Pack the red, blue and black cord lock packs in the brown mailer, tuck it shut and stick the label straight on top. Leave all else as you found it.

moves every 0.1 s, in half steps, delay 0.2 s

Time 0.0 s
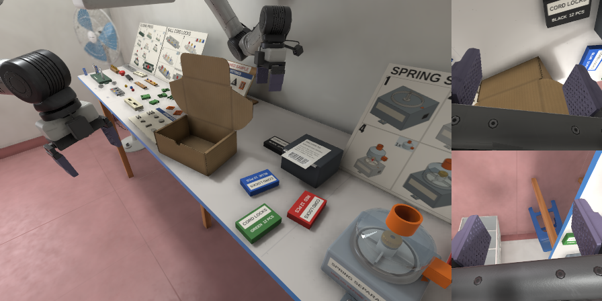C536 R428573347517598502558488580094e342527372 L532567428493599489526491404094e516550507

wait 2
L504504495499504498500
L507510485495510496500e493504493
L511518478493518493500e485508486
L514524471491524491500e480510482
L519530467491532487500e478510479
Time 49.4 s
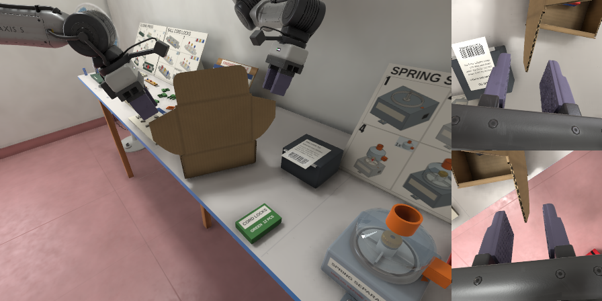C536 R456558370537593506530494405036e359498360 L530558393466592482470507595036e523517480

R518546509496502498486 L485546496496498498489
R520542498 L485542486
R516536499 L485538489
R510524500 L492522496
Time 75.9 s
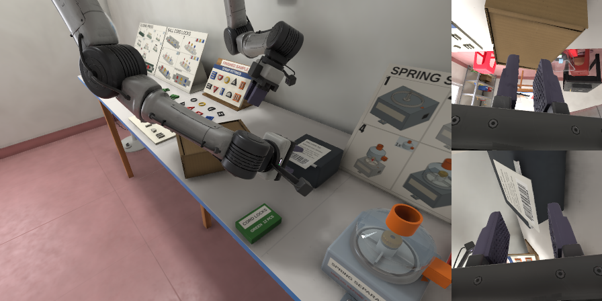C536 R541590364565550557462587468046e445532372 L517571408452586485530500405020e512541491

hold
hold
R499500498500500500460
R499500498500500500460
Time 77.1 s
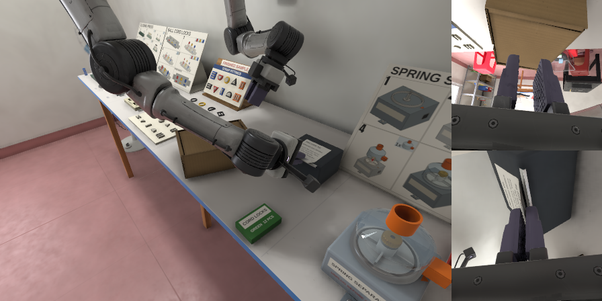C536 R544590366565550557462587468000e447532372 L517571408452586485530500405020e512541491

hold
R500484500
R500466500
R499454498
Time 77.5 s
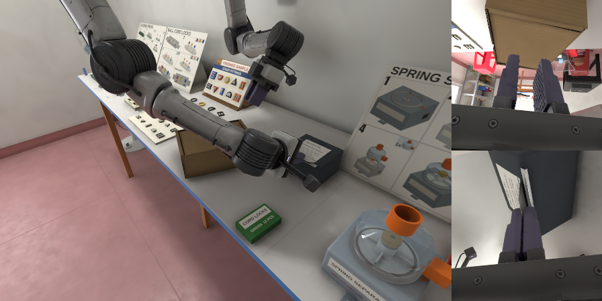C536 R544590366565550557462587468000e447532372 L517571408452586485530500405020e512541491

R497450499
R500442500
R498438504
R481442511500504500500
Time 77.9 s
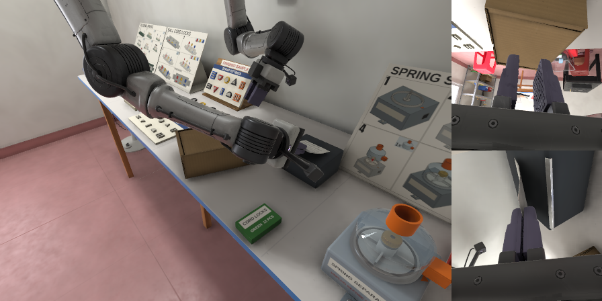C536 R543580366565550557462586467000e441534372 L517571408452586485530500405020e512541491

R458452520498508501500
R435472533498512501500
R421490540499516503500
R415502542501518502500
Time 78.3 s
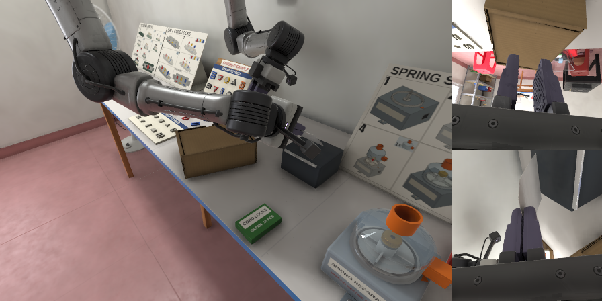C536 R538569369567551554460586468000e429539376 L517571408452586485530500405020e512541491

R412502542500518500500
R414502540500516500500
R415502542500516500500
R416502544500516500500
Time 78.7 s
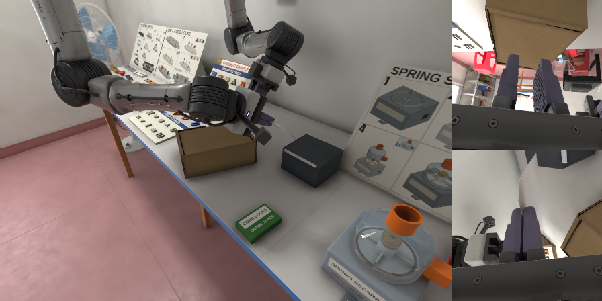C536 R522569376572552546456585473000e413543384 L517571408452586485530500405020e512541491

R415502542502518499500 L499502498
R415502542501518497500 L488514489
R415502542501518497500 L474528479
R414502540501516497500 L465536473
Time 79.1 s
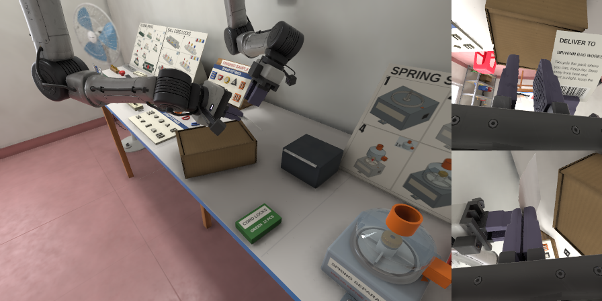C536 R505569385577552537453585478000e393543397 L517571408452586485530501405020e512541491

R421502538502516499500 L468534476
R449500525502510499500 L481520484
R481500511
R502500499
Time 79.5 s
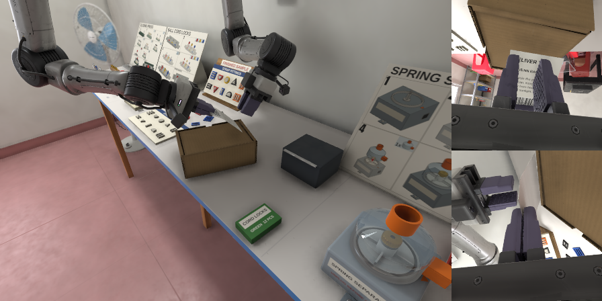C536 R485569394582551526451586485000e371535412 L510578403452586485530501404020e508543487

hold
R500504500
R498520501
R496536501499500498500 L500500500
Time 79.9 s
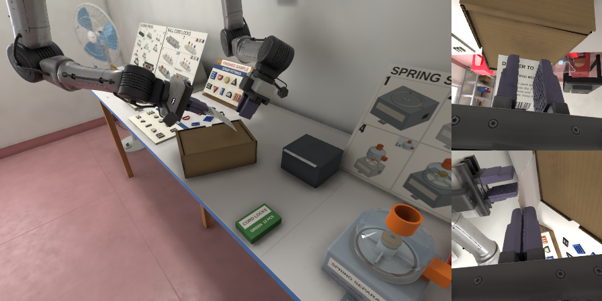C536 R485569394582550526452586486000e371535412 L510578403452586485530500405020e508543487

R491540497
R485538496e494498495 L496502498
R485532496e494498495 L478508493
R485530496 L458516488
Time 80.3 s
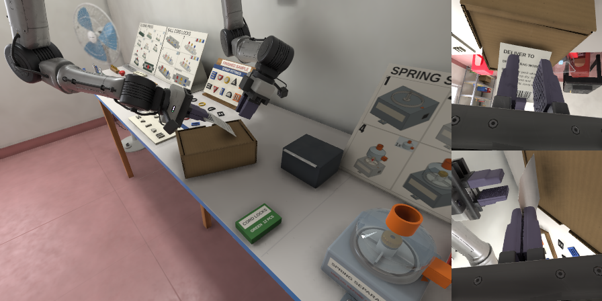C536 R483576394583550526452587485000e370535410 L510578403452586485530500405020e508543487

R484530494 L443524484
R484532494 L441528482
R489532498 L458530488
R492530498 L477532494
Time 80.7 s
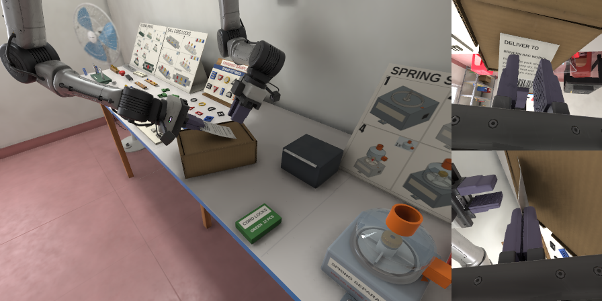C536 R480581393583550526453587485000e369535408 L503581400452586485530500405020e503543486

R494520499 L491534497
R499508498500500500513 L496530498
R499500498 L500518500
hold
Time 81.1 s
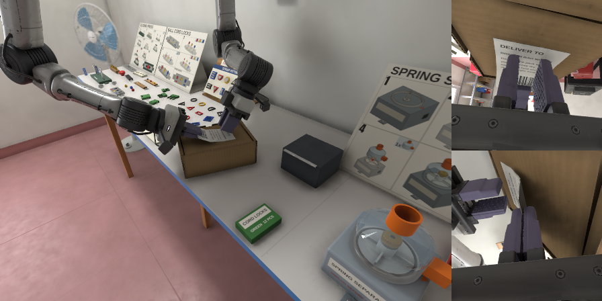C536 R479587393583550526453587485000e368535406 L496589398452586485530501405020e500543484

hold
hold
hold
hold
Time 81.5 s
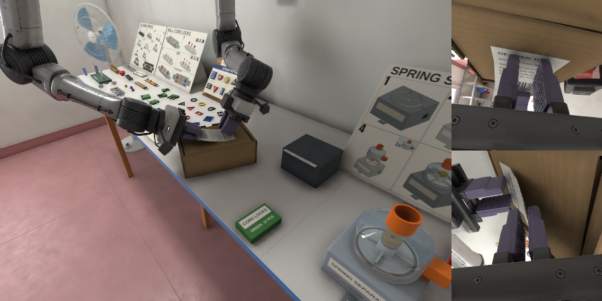C536 R479587393583550526453587485013e368535406 L496589398452586485530500405020e500543485

hold
R479498495
R458498488
R435500480 L498508501502500499500
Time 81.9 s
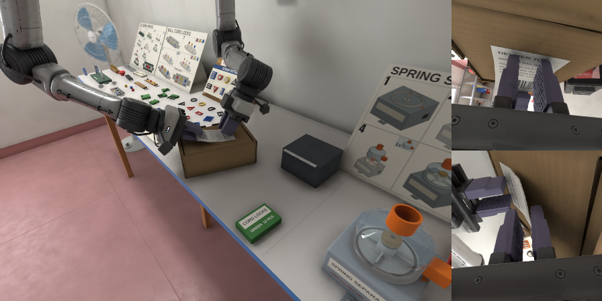C536 R477587392583550526453587485013e367534405 L496589398452586485530500405020e499543485

R424504478
R422520476
R435538480
R473550492
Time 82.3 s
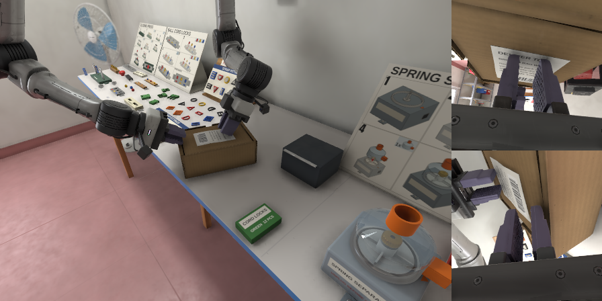C536 R463589388583550526452587485013e356528401 L496589398452587485530500405020e500543485

R505550504 L497508502
R516534506 L486508497
L471506493
L459506490
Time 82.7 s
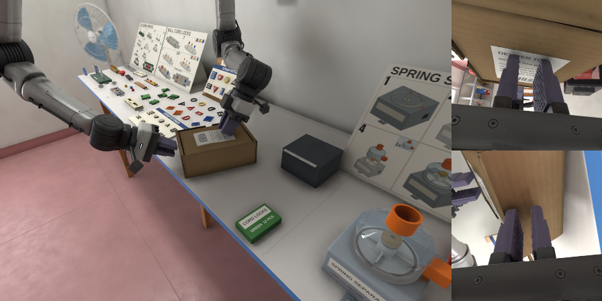C536 R461597387583549526453587485014e359530401 L496589398453587485530499405020e499543485

L456506489
R503500501 L459506490
L459506490
L456506489
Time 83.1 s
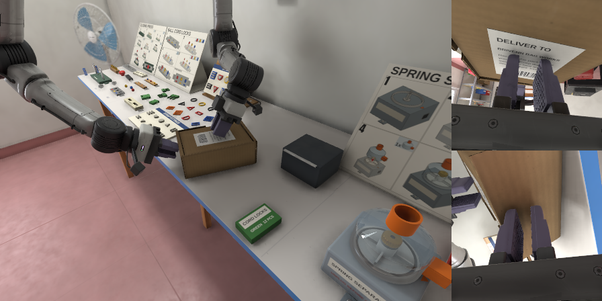C536 R460598387583549526453587485013e359530401 L489589396453587485530500405020e495543483

L457506491
L459506490
L459506490
L457506491
